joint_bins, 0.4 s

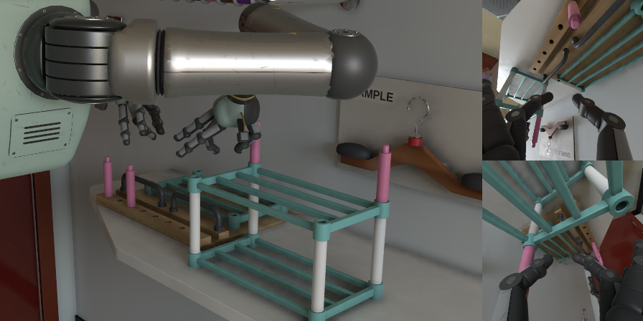R joints 88 40 -81 117 -65 -5 13, 519 -16 232, 22 48 -85, -89 46 3, 30, tips 0 -25 144, 23 102 129, 0 23 146, -23 101 131. L joints 111 71 -113 120 -52 9 -7, 519 240 220, 29 -46 -84, 85 53 0, 30, tips 0 25 145, 23 -103 129, 0 -23 147, -23 -102 129. Torso joints 804. Base. Camera -411 -1058 593, 66 71 -27, 74 -68 2

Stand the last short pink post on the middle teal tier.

121 77 119 95 135 121 109 61 128 128 128 128 128 128 128 128 128 128 128 128 125 145 120 94 115 167 46 60 128 128 128 128 128 128 128 128 128 128 128 128 127 128 128 128
